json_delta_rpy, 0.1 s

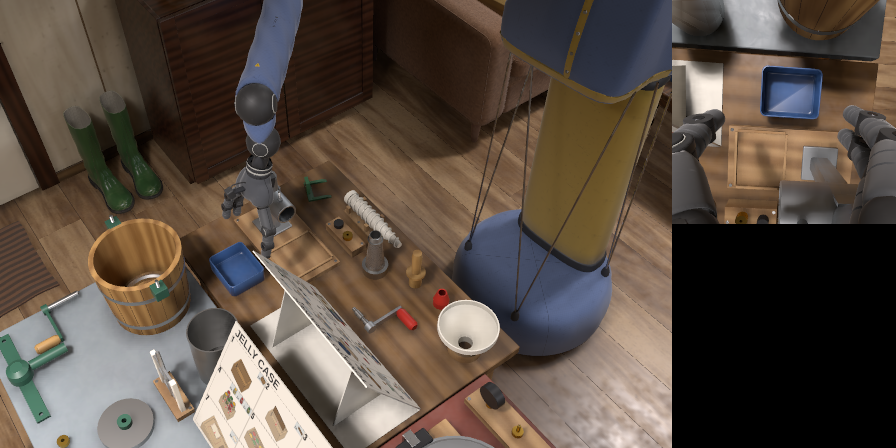R 962 -245 161, 27 -2 -96, -9 -100 0, 137, tips 0 -81 176, 15 79 179, -15 79 179. Base. Camera 1585 859 1621, -41 -51 -76, -75 66 -3

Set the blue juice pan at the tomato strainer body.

{"arm": {"position": {"x": 3.6, "y": -2.5, "z": -10.2}}}
